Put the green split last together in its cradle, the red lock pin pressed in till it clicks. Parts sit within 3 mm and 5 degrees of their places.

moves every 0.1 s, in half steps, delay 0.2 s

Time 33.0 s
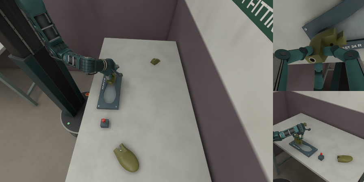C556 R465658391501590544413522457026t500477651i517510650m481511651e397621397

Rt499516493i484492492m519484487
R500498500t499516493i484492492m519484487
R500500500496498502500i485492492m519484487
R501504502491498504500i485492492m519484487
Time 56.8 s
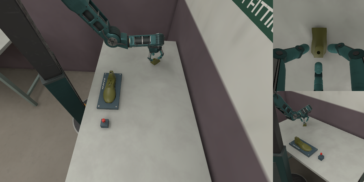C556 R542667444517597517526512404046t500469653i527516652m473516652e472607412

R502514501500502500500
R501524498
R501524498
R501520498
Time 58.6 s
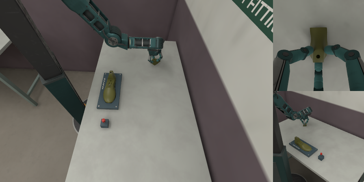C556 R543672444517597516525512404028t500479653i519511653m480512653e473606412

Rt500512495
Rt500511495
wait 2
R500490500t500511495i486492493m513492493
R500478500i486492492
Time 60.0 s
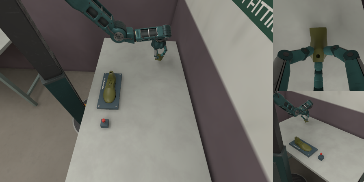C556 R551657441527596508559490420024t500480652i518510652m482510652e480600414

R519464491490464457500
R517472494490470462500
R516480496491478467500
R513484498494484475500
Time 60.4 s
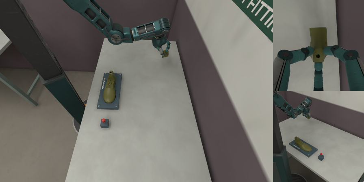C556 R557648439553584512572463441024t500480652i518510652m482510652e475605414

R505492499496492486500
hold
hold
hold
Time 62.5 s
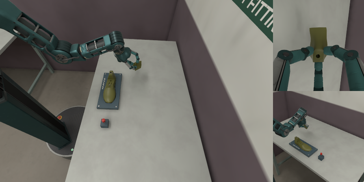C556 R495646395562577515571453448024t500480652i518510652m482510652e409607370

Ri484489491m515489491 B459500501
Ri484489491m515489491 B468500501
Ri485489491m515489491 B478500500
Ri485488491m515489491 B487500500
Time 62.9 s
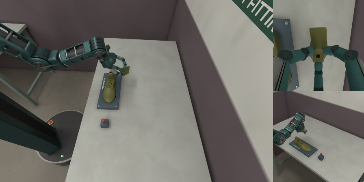C556 R481646386562577515571453448024t500480652i518510652m482510652e394607359

Ri485488491m515489491
Ri485488491m515489491
Rt500516492i485488491m515489491
Ri485488491m515489491
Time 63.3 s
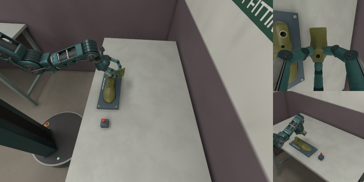C556 R477646383562577515572453448024t500480652i518510652m482510652e391607357

Ri485488491m515489491
Ri485488491m515488491
Ri485488491m515488491
Ri485488491m515488491
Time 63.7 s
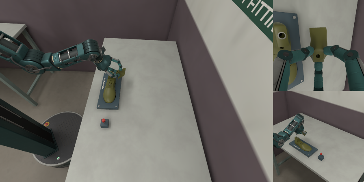C556 R478646383561578515572453448024t500480652i518510652m482510652e391607357

Ri485488491m515488491
Ri485488491m515488491
R501500498497494501500i485488491m515488491
R508502495486482503500i485488491m515488491
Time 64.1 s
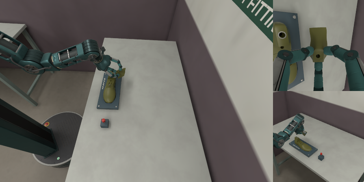C556 R478646383561578515572453448024t500480652i518510652m482510652e391607357

R515504490476468504500i485488491m515488491
R520506491469458505500i485488491m515488491
R522506490465450507500i485488491m515488491
R523504488464444509500i485488491m515488491
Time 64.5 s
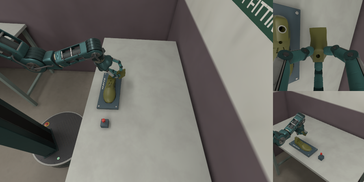C556 R480647382556582515582449473024t500480652i518510652m482510652e398601359

R520502486467442508500i485487491m514488491
R515500486467440508500i485487491m514488491
R513498487469440509500i485487491m514488491
R512494488472440509500i485487491m514488491
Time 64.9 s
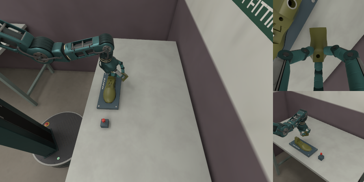C556 R485648379544589515585454524024t500480652i518510652m482510651e409589362

R506490490472438509500i486487491m514488491
R498486487474436508500i486487491m514488491
R491484488476436509500i486487491m514488491
R486484489479436508500i486487491m514488491
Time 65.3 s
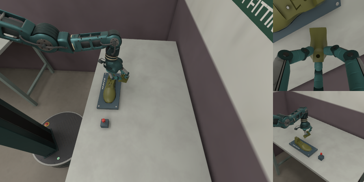C556 R486647376532594514569467564024t500480652i518510652m482510651e415580366

R481486493481436508500i486487491m514488492
R474492496481434508500i486487491m514488492
R469494498483434506500i486487491m514488492
R464496502485434505500i486487491m514487491
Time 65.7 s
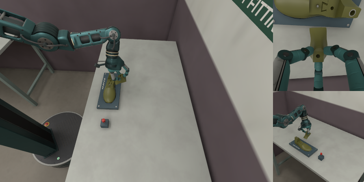C556 R482644374520597512531483594024t500480652i518510652m482510651e411585368

R463500503487432506500i486487491m514487491
R463502508487432506500i486487491m514487491
R468502511490432505500i486487491m514487492
R470502515491432507500i486487491m514487492
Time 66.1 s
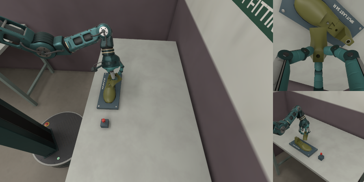C556 R473643374509599508474495597024t500480652i518510652m482510652e401597368

R473504519491432507500i486487492m514487492
R474508520492434505500i486487492m514487492
R478516517494440506500i486487492m514487492
R483528513495458504500i486487491m514487492
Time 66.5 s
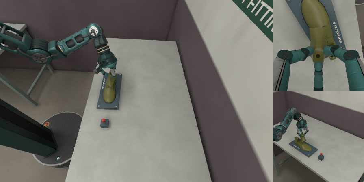C556 R467645378502600504430498571024t500480652i518510652m482510652e393603368

R490534508499476502500i486487491m514487492
R496532502t500516492i486486491m514487491
R500522500i486486491m514487491
R498510499500500500500i486486491m514487491
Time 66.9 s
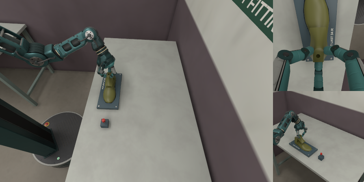C556 R464650380499600502416498555024t500480652i518510652m482510652e389606367

Ri486486491m513487492
Ri486486491m513487492
Ri486486491m513487492
R500500500i486486491m513487492
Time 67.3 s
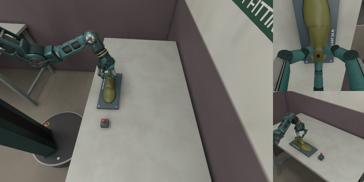C556 R464652380499600502416498554024t500480652i518510652m482510652e389607367

R501504503i486486491m513487492
R501506505499500502500i486486491m513487492
R500506507i486486491m513487492
R500506507i486486491m513487491
R499506506i486486491m513487491
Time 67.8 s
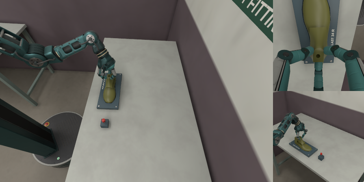C556 R464654381498600502416498554024t500480652i518510652m482510652e389606367

R500506504i486486491m513487491
R499508502i486486491m513487492
R500508500i486486491m513487492
R500508500i486486491m513487492
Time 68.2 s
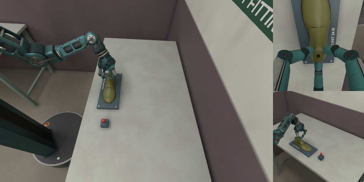C556 R464655382498600502416498554024t500480652i518510652m482510652e389606368

R500506500t500517491i486486491m513487492
R500504500i486486491m513487492
Ri486486491m513487492
Rt500515492i486486491m513487492
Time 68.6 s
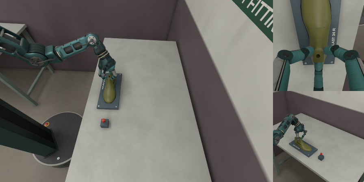C556 R464657382498600502416498554024t500480652i518510652m482510652e389606368

Ri486486491m513487492
R500500500503500499500t500514494i489487493m511489494
R501500503512500500500t500513495i490488494m509490495
R501502503519500500500t500512495i492489495m508491496
R501504503521500501500t500511495i492490495m507491496
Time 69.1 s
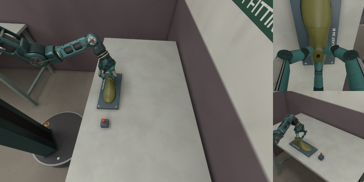C556 R464657382498600504416497554024t500480652i518510652m482510652e389607367

R501504503522500502500t500507497i495494497m504495497
R501504503523500500500t500501500i499499500m501499500
R499504502519500500500t500499500i501500500m499500500
R499504502510500499500t500498500m498501500
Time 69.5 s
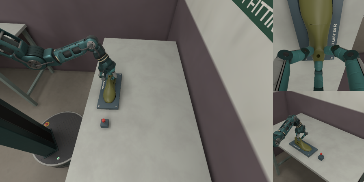C556 R465657383498598519416488553025t500480652i519511652m482510652e388608363

Rt500498499i501501499m498501499
Rt500497500i502501500m497502500
Rt500495500i504502500m496502500
hold
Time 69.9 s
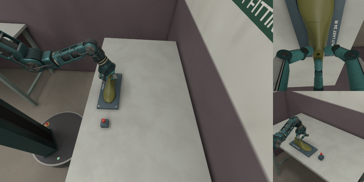C556 R464658384498597526416485552029t500478652i520511652m480511652e387609362

R500494500t500498500i501501500
R500486500
R500476496499502497500
R500470484496506491500
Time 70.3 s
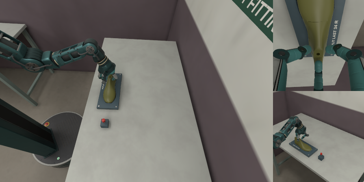C556 R464657383498597526416485552036t500474652i523513652m477513652e387609362

R500476465493514480500
R501492436491528460500
R500504411488538446500
R497506396488542442500
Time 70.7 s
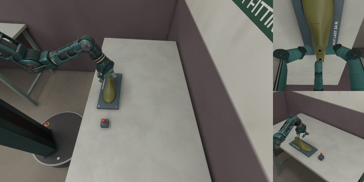C556 R466652375518596521422501562036t500474652i522513652m477513652e379613359

R499506390492544451500
R503508385497544470500
R507510383500544496500
R508510381506542529500
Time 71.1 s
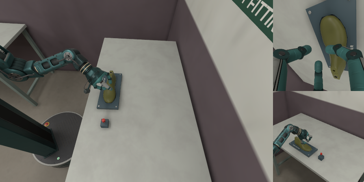C556 R466653354552585505447527581036t500474652i522513652m477513652e363619354

R504508384510538553500
R497500389511532563500
R491496402512524558500
R490500427508518545500
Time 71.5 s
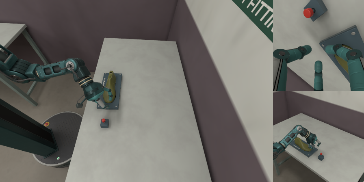C556 R466655328529596497469513594036t500474652i522513652m477513652e383612348

R492508455501510529500
R494514483499504513500
R498516499
R501510503
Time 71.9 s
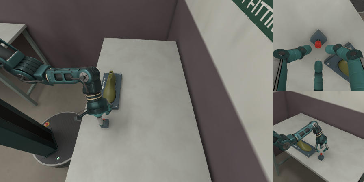C556 R464656314500600500478500598036t500474652i522513652m477513652e395603342

hold
hold
hold
R500516500501500498500
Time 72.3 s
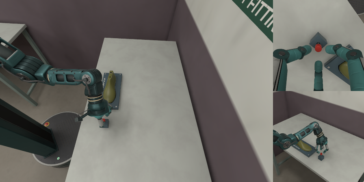C556 R464658314499600500479500598036t500474652i522513652m477513652e395603342

R500530500
R498530499
R500522500
R500514500
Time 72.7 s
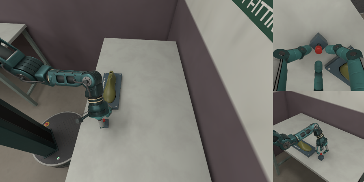C556 R464662314500600500479500598036t500474652i522513652m477513652e395604342

hold
hold
Rt500502500i499499500m502499500
Rt500504500i497498500m503498500
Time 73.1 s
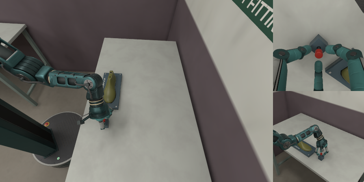C556 R464664314500600500479500598036t500474652i522513652m477513652e395604342

hold
Rt500504500i497498500m503498500
Rt500504500i497498500m504498500
Rt500504500i497498500
Rt500504500i497498500m504498500
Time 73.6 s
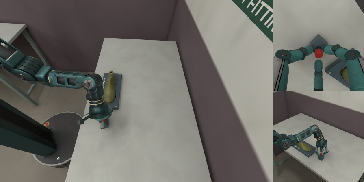C556 R464664314500600500479500598027t500479652i519511652m481511652e395604342

Rt500504500i497498500m504498500
Rt500504500i497498500m504498500
Rt500504500i496498500m504498500
Rt500504500i496498500m504498500
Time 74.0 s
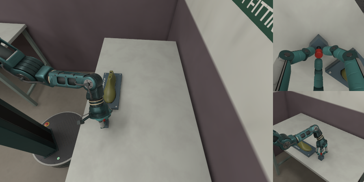C556 R464664314500600500479500598017t500484652i515509652m485509652e395604342

Rt500500499i499500500m501500500
Rt500512493i484491490m517490490
Rt500525484i469482475m531482475
Rt500533476i461478462m539477461
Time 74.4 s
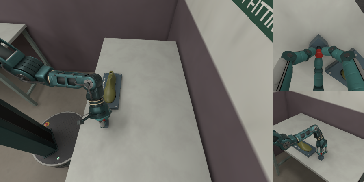C556 R464664314500600500479500598012t500487651i513508652m487507652e395604342

Rt500531478i462478464m538478463
Ri463479465
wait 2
R500488500
R500476500
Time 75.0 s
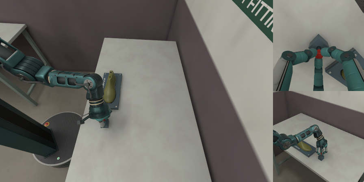C556 R464664314500600500479500598010t500488651i512507651m488507651e395604342

R500468500
R500462500
R500450500
R500442507500498496500
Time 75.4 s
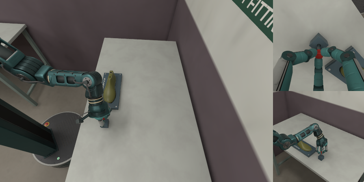C556 R464658314500600500479500598010t500488651i512507651m488507651e395604342

R509448540496492476500
R514460574493484456500
R516474594491478445500
R514484604488474442500
